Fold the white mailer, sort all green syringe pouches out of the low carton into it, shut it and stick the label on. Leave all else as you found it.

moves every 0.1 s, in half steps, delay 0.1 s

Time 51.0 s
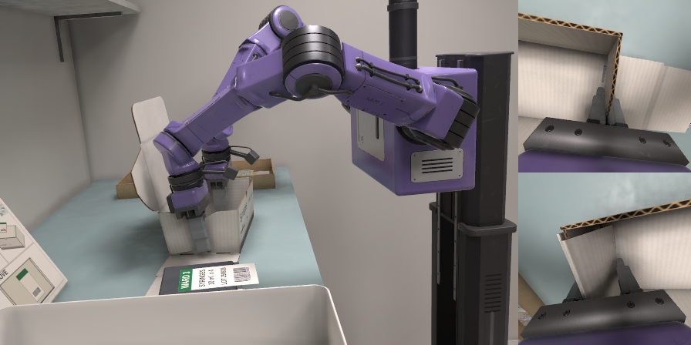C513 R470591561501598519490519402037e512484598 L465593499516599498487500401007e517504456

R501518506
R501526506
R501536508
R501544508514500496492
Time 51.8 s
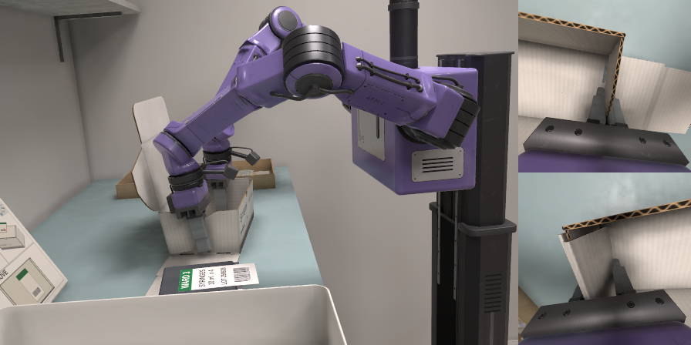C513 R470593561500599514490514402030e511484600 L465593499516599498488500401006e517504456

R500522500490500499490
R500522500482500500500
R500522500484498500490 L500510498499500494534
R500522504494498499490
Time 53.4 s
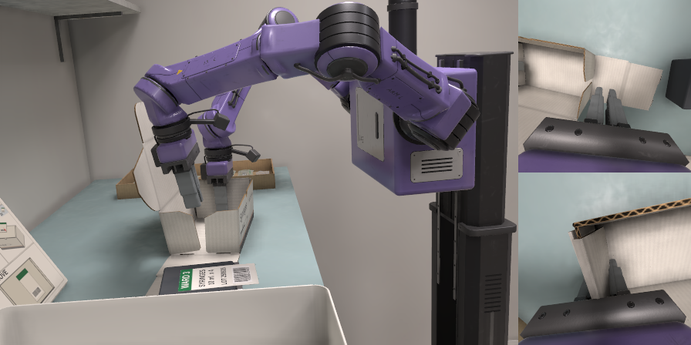C513 R470593559499600498490498401020e511484609 L463565483515597517490519402005e530498441

R500520504480500500500e491518549 L483500381543494507500
R500520504478500500500 L481516381543494507500
R498520502478500500500 L482534387543494505500
R498520502480500500500 L482544395539496506500
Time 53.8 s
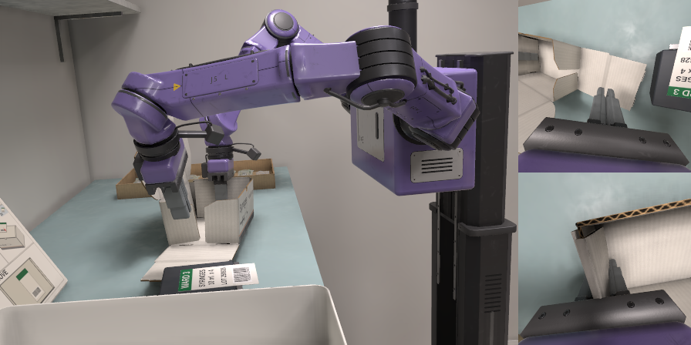C513 R470593560498599487490487401019e511485617 L461564461510589544492544411005e538508429

R498520500484500500500 L485540421531496505500
L489526455
hold
hold
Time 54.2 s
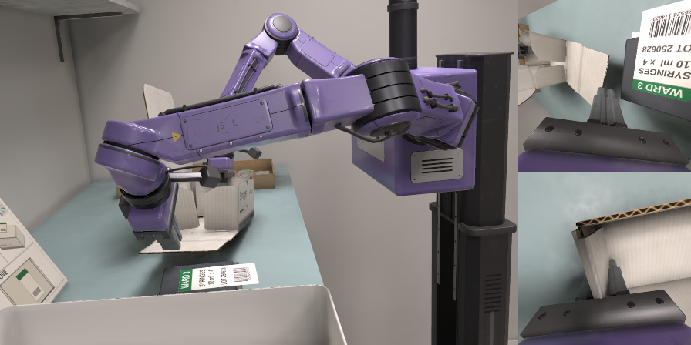C513 R470593560497597477490477403019e511487624 L459570445506579561493562422005e537517427

hold
hold
R500518498506498499500
R500516498516498498500
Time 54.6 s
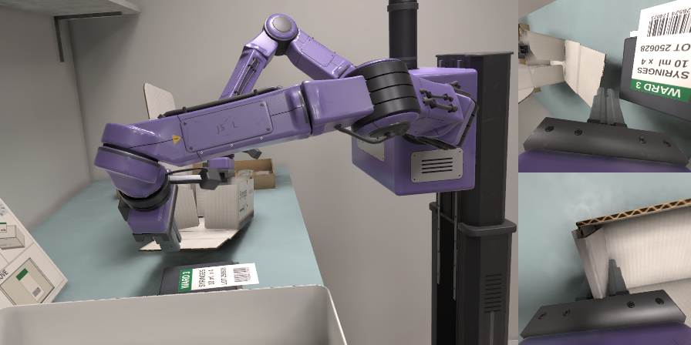C513 R470593560497597477490477403018e511487624 L459570445506579561493561421005e537517427

R500514496522498498500
R498510496524498497490
R498508498522500498500
R500504498522500498492
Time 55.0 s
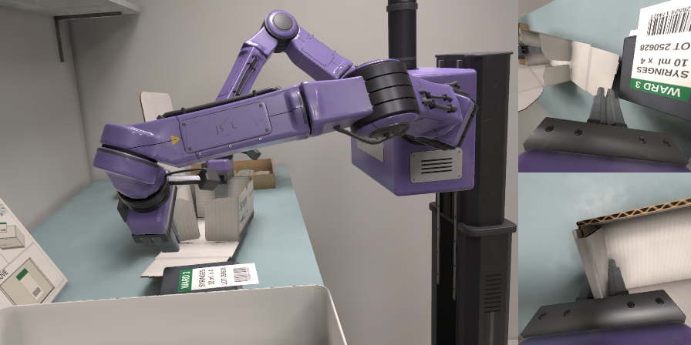C513 R470593560499599489490489401016e511485615 L458571445506579561493561421005e537517427

R500504498514500498493
R500502498508500499493
R500500496510500499494
R502496498522500498527
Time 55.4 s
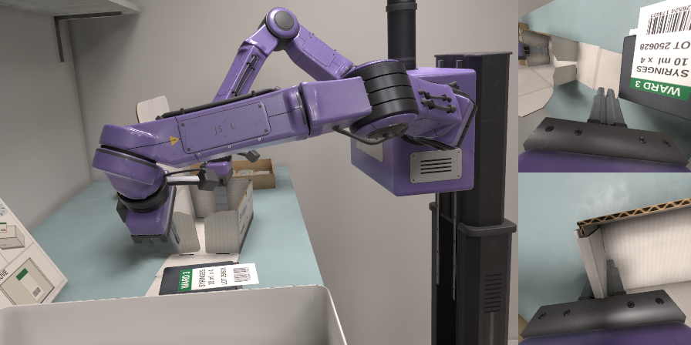C513 R470593560500600500490500401013e512484608 L458571445506579561493561421005e537517427

R502496502534500496500
R500502500500500500500
R500502498500500500500
hold
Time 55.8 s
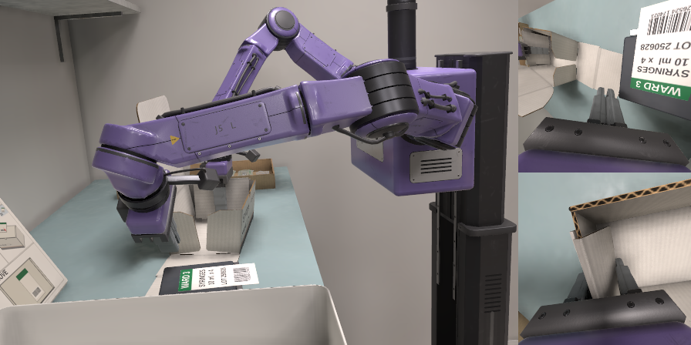C513 R470593559500600501490501401040e512484608 L458571445506579561493561421005e537517427

R500502500500500500478
L500500500
hold
hold
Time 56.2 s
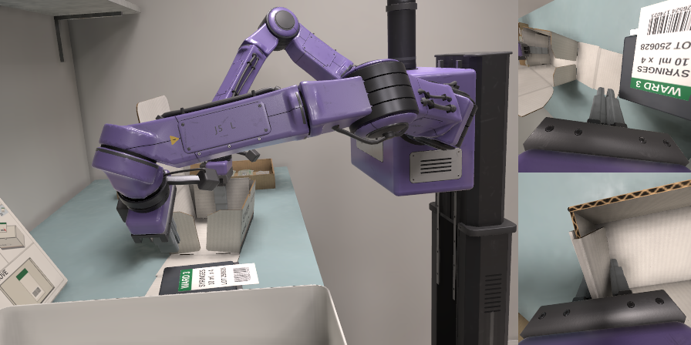C513 R470593559500600500490500400020e512484608 L458571445506579561493561421005e537517427

hold
hold
R500502500500500500524
hold
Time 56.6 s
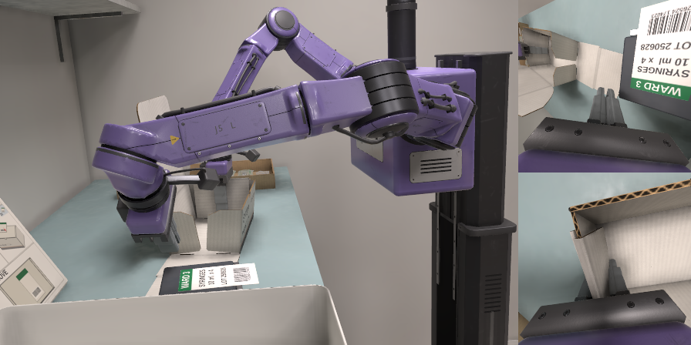C513 R470593559500600500490500401019e512484608 L458570445506579561493561421005e537517427

hold
hold
R500502500508500499500
R500502504520500498500
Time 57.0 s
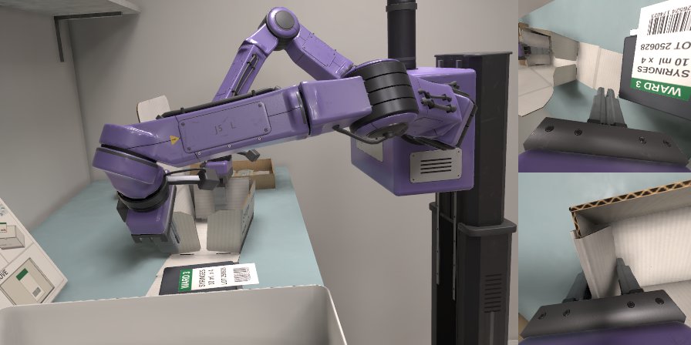C513 R470593559500600501490501400043e512484608 L458570445506579561493561421005e537517427

R501502506530500497500
R501504508534500496500
R501502510528500497500
R502502514518500498500
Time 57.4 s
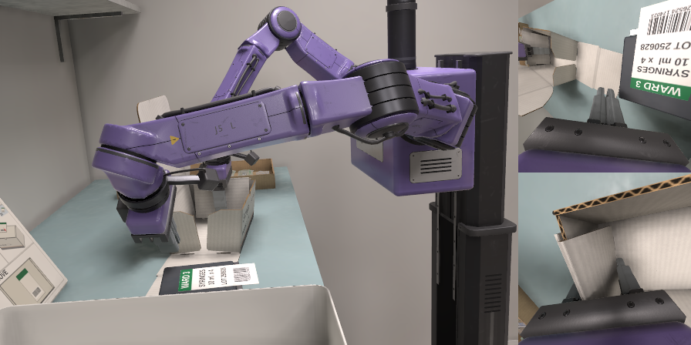C513 R470593560502598518490518402043e512484599 L458571445506579561493561421005e537517427

R500502514
hold
hold
R500500500
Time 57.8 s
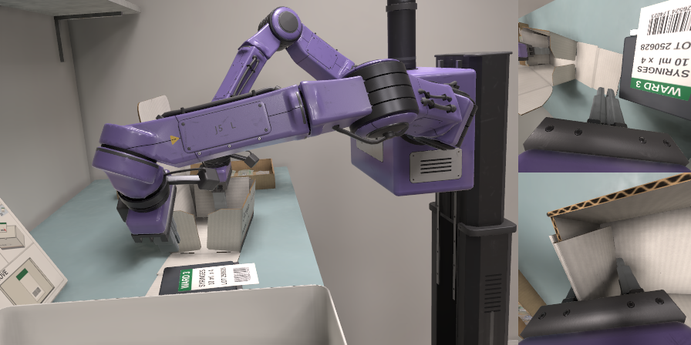C513 R470593562502597523490523403043e512484596 L458570445506579561493561421005e537517427

R500500500500500500490
R500500500500500500490
R502502500500500500490
R500502500500500500490
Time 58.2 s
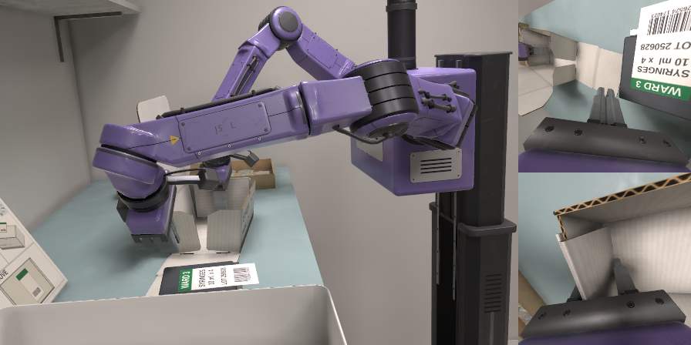C513 R470593562502598522490522403030e512484596 L458570445506579561493561421005e537517427

R500504500502500500492
hold
hold
hold
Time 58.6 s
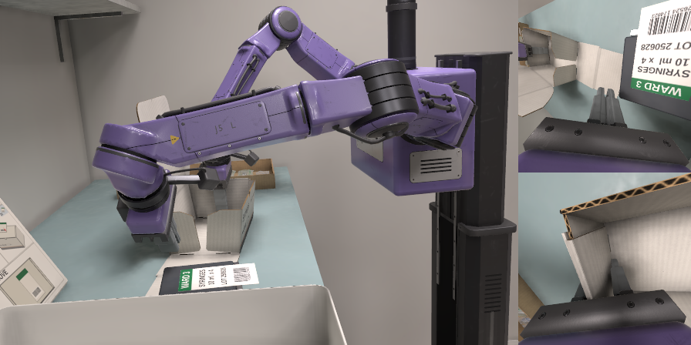C513 R470593562502598520490520403026e512484597 L458570445506579561493561421005e537517427

hold
hold
hold
R500510502
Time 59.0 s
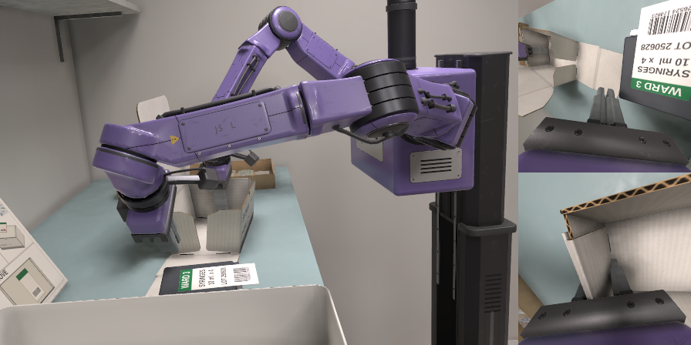C513 R470593562502598520490520402025e512484597 L458570445506579561493561421005e537517427

R500516502
R500522502
R500528502
R500534504
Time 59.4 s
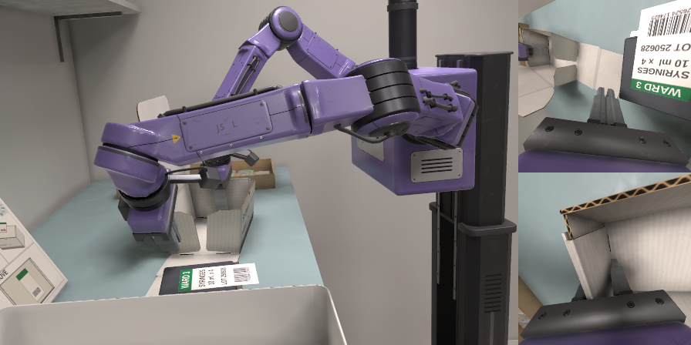C513 R470593562502598519490519402025e512484597 L459570446506579561493561421005e537516427

R500536504
R500536504
R500534504508500499500
R500526500498500500500
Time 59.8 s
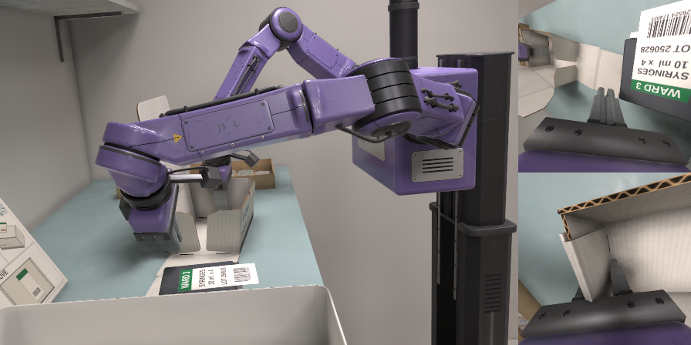C513 R470593562502598518490519402025e512485597 L459570446506579561492561421005e537517427

R500520496486500502490e493504529
R499518492474498503500
R499518490468500503490
R500518496478500502491
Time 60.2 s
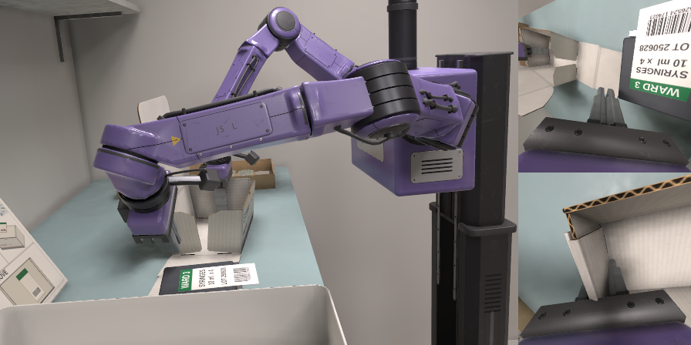C513 R469593560501600507490507401016e511484603 L458571445506579561493561421005e537517427

R500520500490500501492
R500520502498498500493
R500520502502498500494
R500520504502500500494
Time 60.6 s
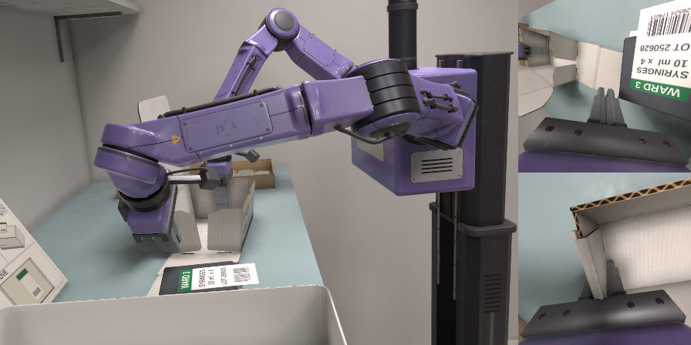C513 R469593560500600500490500400013e511484608 L459570445506579561493561421005e537517427

hold
hold
R500520504500500500500
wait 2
R498510502500500500522 L500484540486500504540
